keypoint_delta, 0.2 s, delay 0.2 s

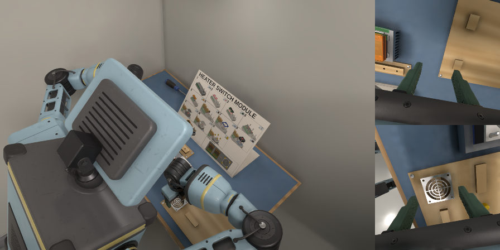R -5 923 405, 0 100 1, 77 -1 64, 75. L -192 846 790, 1 100 0, -62 1 78, 55. Base. Camera 973, 3 76 64, 100 -4 0

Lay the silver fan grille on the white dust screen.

R501528502 L500500500 B500500500
